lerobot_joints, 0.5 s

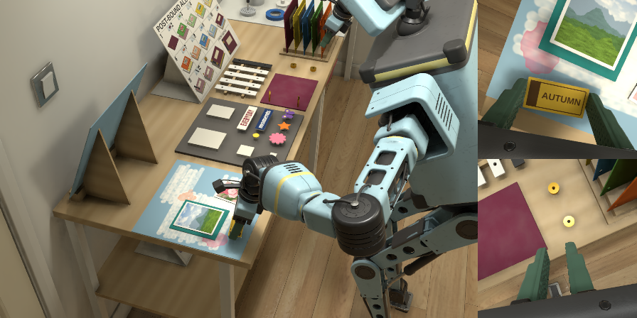R joints 84 81 -50 138 72 -89 -117, 413 -360 146, 36 -6 -93, -16 -99 0, 20. L joints 80 90 -67 125 66 -66 -126, 418 446 39, 30 6 -95, 23 -97 1, 69. Torso joints 390. Base. Camera 25 1365 1144, 29 -69 -66, -93 -38 -1
{"right_j1.pos": 84.3, "right_j2.pos": 81.4, "right_j3.pos": -49.9, "right_j4.pos": 137.7, "right_j5.pos": 72.2, "right_j6.pos": -88.5, "right_j7.pos": -117.0, "right_grip.pos": 19, "left_j1.pos": 79.6, "left_j2.pos": 89.6, "left_j3.pos": -67.4, "left_j4.pos": 124.7, "left_j5.pos": 66.2, "left_j6.pos": -65.9, "left_j7.pos": -126.1, "left_grip.pos": 63, "t1.pos": 389.6, "forward.pos": 0.0, "left.pos": 0.0, "turn_left.pos": 0.0}

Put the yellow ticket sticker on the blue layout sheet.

{"right_j1.pos": 84.4, "right_j2.pos": 81.3, "right_j3.pos": -49.9, "right_j4.pos": 137.7, "right_j5.pos": 72.2, "right_j6.pos": -88.6, "right_j7.pos": -117.0, "right_grip.pos": 19, "left_j1.pos": 77.4, "left_j2.pos": 88.8, "left_j3.pos": -68.9, "left_j4.pos": 123.3, "left_j5.pos": 63.4, "left_j6.pos": -63.0, "left_j7.pos": -125.3, "left_grip.pos": 57, "t1.pos": 389.6, "forward.pos": 0.2, "left.pos": 0.2, "turn_left.pos": 0.0}
